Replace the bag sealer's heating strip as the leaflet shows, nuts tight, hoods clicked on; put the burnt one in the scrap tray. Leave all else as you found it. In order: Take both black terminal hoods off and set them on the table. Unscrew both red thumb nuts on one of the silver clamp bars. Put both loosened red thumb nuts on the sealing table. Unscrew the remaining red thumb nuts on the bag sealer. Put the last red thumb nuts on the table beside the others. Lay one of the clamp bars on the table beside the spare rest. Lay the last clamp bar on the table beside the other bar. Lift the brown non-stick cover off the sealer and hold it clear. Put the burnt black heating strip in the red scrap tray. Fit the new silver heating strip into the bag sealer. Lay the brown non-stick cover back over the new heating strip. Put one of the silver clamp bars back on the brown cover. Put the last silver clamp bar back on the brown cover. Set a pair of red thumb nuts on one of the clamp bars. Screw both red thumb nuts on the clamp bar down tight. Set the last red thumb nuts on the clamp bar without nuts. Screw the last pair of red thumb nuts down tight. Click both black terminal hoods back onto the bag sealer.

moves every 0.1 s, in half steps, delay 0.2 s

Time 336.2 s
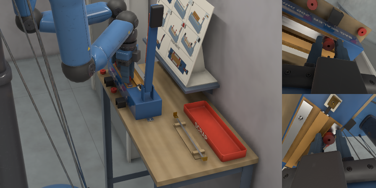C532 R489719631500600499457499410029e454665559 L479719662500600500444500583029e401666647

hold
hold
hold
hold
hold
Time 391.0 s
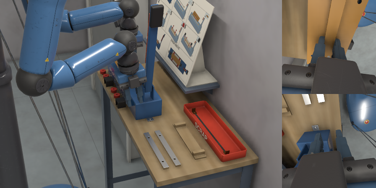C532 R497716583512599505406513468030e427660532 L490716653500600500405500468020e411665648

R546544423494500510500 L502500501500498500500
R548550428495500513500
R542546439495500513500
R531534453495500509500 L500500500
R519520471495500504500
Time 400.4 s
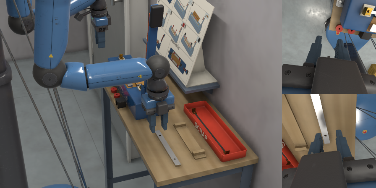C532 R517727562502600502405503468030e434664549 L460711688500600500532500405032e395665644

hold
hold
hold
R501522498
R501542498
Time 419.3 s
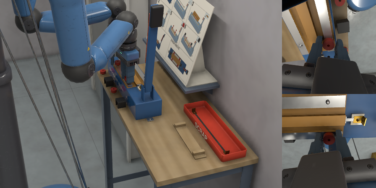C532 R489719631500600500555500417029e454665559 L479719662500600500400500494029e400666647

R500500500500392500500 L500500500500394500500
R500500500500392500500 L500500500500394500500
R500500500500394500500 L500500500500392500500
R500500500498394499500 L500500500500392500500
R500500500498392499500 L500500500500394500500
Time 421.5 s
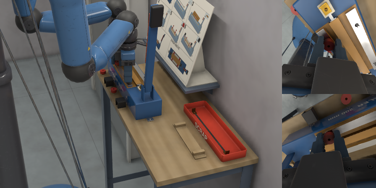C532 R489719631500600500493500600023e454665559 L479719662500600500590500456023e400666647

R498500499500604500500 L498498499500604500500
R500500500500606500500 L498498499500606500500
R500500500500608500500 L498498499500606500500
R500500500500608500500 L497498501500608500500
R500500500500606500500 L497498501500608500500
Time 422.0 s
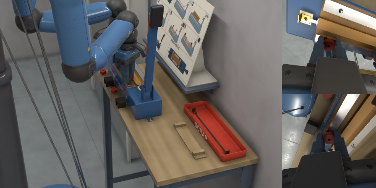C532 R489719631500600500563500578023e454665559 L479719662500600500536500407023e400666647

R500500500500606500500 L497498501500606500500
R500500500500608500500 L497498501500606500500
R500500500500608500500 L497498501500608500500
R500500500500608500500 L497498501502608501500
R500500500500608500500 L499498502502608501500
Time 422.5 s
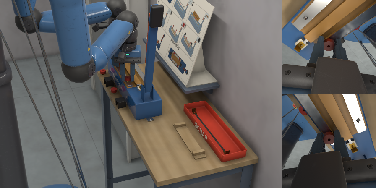C532 R489719631500600500599500488023e454665559 L479719661500600500440500420023e400666647

R502500501500608500500 L499498502502606501500
R502500501500608500500 L499498502502606501500
R502500501500606500500 L499498502500608500500
R502500501500606500500 L499498502500608500500
R502500501500608500500 L499498502502606501500
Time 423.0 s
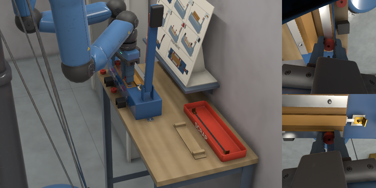C532 R489719631500600500541500409023e454665559 L479719661500600500400500509023e400666647

R500500500500600500510 L499498502502600501510
R501500498500562500506 L501498503502562501506
L501498503500522500500
R500500500
R499500502500500500500
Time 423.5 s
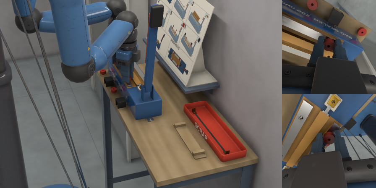C532 R489719631500600500459500409024e454665559 L479719661500600500442500581023e400666647

L500500500
hold
hold
hold
hold
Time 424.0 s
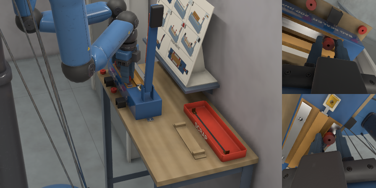C532 R489719631500600500455500411029e454665559 L479719662500600500445500583029e400666647

hold
L498500499
hold
hold
hold
R500500500500454500500 L501498498500454500500
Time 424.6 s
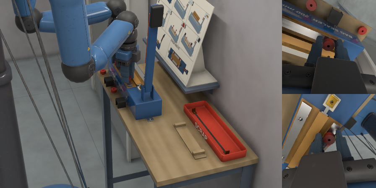C532 R489719631500600500455500410029e454665559 L479719661500600500445500583029e400666647

R500500500500410500500 L501498498500410500500
R500500500500394500500 L500500500500394500500
R500498500500394500500 L499500502502394501500
R500498500500392500500 L500500500502392501500
R500500500500392500500 L500500500500392500500
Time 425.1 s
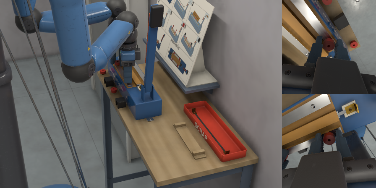C532 R489719631500600500518500402029e454665559 L479719661500600500406500534029e400666647

R500500500500394500500 L500500500500392500500
R500500500500394500500 L500500500500394500500
R500500500500392500500 L500498500500394500500
R500500500500392500500 L498498499500392500500
R500498500500394500500 L500500500500392500500
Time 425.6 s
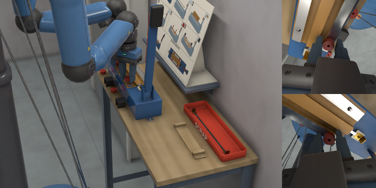C532 R489719631500600500593500463029e454665559 L479719661500600500422500438029e400666647

R500498500500394500500 L500500500500394500500
R500500500500392500500 L500500500500394500500
R500500500500392500500 L500500500500392500500
R500500500501394498500 L500500500500392500500
R500500500501392498500 L500498500500392500500
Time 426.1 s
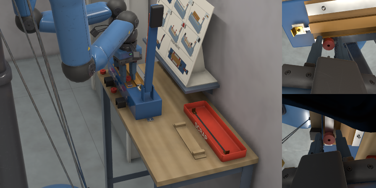C532 R489719631500600500580500560029e454665559 L479719661500600500512500401029e400666647

R498500499500392500500 L500498500500394500500
R500498500500402500500 L500500500500402500500
R500498500500440500500 L500500500500438500500
R500500500500478500500
hold
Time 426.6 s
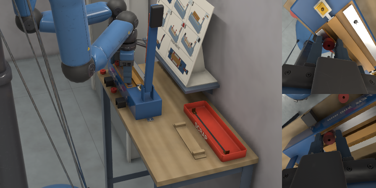C532 R489719631500600500498500600029e454665559 L479719661500600500588500452029e401666647

R500500500500500500484 L498500499500500500484
hold
hold
hold
hold
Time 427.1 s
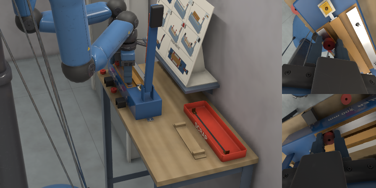C532 R489719631500600500494500600024e454665559 L479719661500600500590500456029e400666647

hold
hold
hold
R500498500500508500500 L500500500500508500500
R500498500500546500500 L500500500500546500500
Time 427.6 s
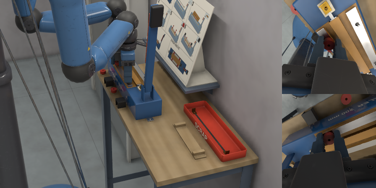C532 R489719631500600500494500600023e454665559 L479719661500600500590500456023e400666647

R500500500500586500500 L500500500500586500500
R500498500500604500500 L500500500500602500500
R500498500500606500500 L500500500500606500500
R500498500500606500500 L500500500500608500500
R500500500500608500500 L500500500500608500500
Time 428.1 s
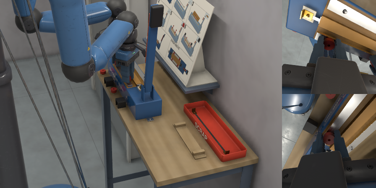C532 R489719631500600500555500584023e454665559 L479719661500600500546500411023e400666647

R500498500500608500500 L500500500500608500500
R500498500500606500500 L501500498500606500500
R500498500500608500500 L501500498500606500500
R500500500500608500500 L501500498500608500500
R500498500500606500500 L499500497500608500500
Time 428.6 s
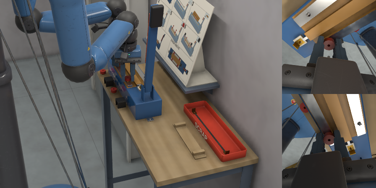C532 R489719631500600500600500498023e454665559 L479719662500600500448500414023e400666647

R500498500500608500500 L499500497500608500500
R500498500500608500500 L499500497500606500500
R500498500498606499500 L499500497500606500500
R500498500498606499500 L499500497500608500500
R500498500500608500500 L499500497500608500500
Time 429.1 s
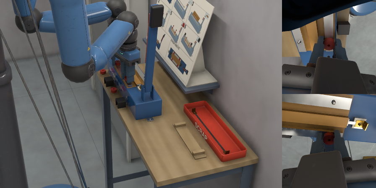C532 R489719631499600500559500419023e454665559 L479719662500600500401500489023e400666647

R500500500500608500500 L499500497500608500500
R500500500500600500510 L498500496500600500510
R500500500500562500506 L498500496500562500506
hold
hold
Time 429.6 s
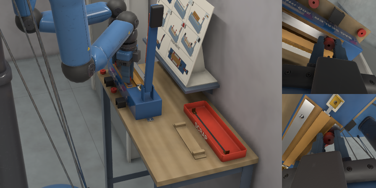C532 R489719631500600500459500409023e454665559 L479719662500600500441500581023e400666647

L500498500500500500500
hold
R500500500500492500500 L501500503500492500500
R501498498500456500500 L500500500500454500500
R501498498500416500500 L500500500500414500500
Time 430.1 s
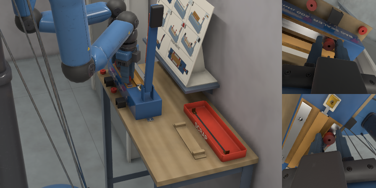C532 R489719631500600500456500410029e454665559 L479719661500600500444500583029e400666647

R498500499500396500500 L498500499500396500500
R500500500500392500500 L500500500500394500500
R500500500500392500500 L500498500500394500500
R500500500500394500500 L500498500500392500500
R500500500500392500500 L500500500500392500500
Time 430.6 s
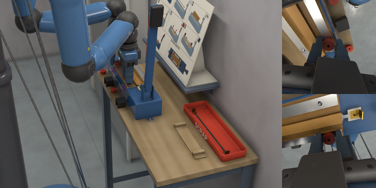C532 R489719631500600500537500407029e454665559 L479719661500600500401500515029e400666647

R500498500500392500500 L500500500500392500500
R500498500500394500500 L500500500500392500500
R500500500501394498500 L500500500500394500500
R500500500501392498500 L500500500500394500500
R498500499500392500500 L498498499500392500500
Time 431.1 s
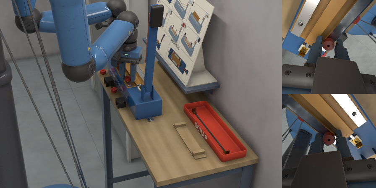C532 R489719631500600500598500483029e454665559 L479719661500600500436500423029e400666647

R500500500500394500500 L498498499500394500500
R500500500500394500500 L500500500500394500500
R500498500500394500500 L500500500498392499500
R500498500500392500500 L500500500498392499500
R500500500500392500500 L500500500500394500500
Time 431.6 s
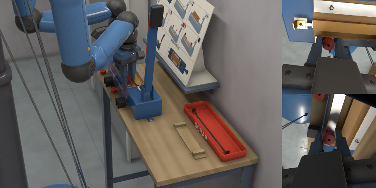C532 R489719631500600500574500568029e454665559 L479719661500600500522500402029e400666647

R500500500500400500500 L500500500500402500500
R500500500501440498500 L500500500500438500500
R500500500501480498500
R498500499500496500500
R500498500500500500484 L500498500500500500484
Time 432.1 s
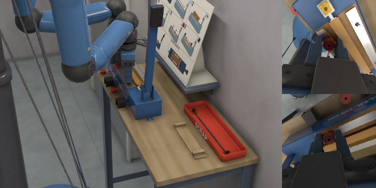C532 R489719631500600500494500600029e454665559 L479719661500600500590500456029e400666647

hold
R500500500
hold
L498500499
hold
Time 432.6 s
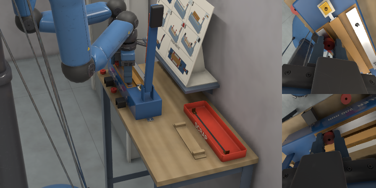C532 R489719631500600500494500600024e454665559 L479719661500600500590500456024e400666647

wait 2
R498500499500544500500 L498500499500546500500
R498500499500590500500 L498500499500590500500
R498500499500606500500 L498500499500606500500
R500500500500608500500 L498500499500608500500
R500500500500608500500 L498500499500608500500
